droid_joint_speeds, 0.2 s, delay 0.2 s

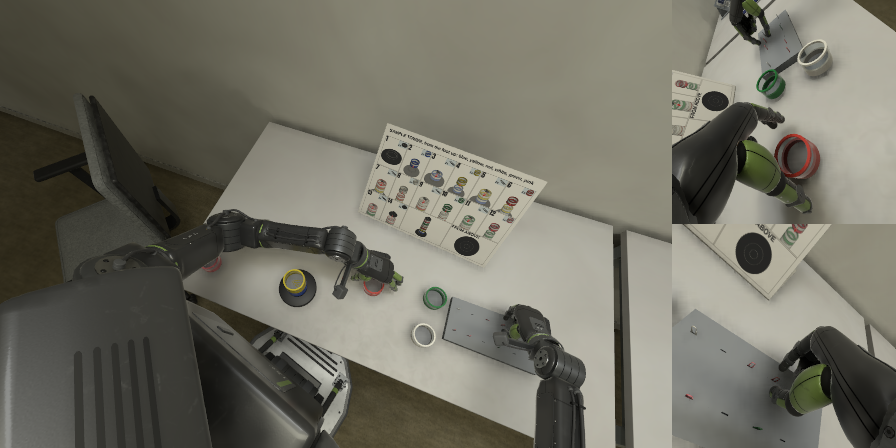R joints 31 65 -44 83 73 -41 -6, 514 -425 39, 0 1 -100, 97 25 1, 11, tips 15 28 124, 15 66 125, 7 43 74, -10 40 66, -21 39 59. L joints 41 15 -64 100 42 -67 3, 403 -79 48, 0 1 -100, -42 91 1, 96, tips 15 12 123, 24 -106 124, 7 -106 125, -9 -40 66, -22 -39 59. Torso joints 460. Base. Camera 161 -123 877, 35 26 -90, 59 -81 0

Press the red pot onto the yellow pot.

[0.00, 0.01, 0.00, 0.02, -0.01, -0.01, 0.03, 0.89, 0.000, 0.000, 0.000, 0.000, 0.000, 0.000, 0.000, 0.000, 0.000, 0.000, 0.000, 0.000, 0.000, 0.000, 0.000, 0.00, 0.01, 0.00, 0.00, 0.01, 0.00, -0.01, 0.00, 0.000, 0.000, 0.000, 0.000, 0.000, 0.000, 0.000, 0.000, 0.000, 0.000, 0.000, 0.000, 0.000, 0.000, 0.000, 0.000, 0.000, 0.000, 0.00]
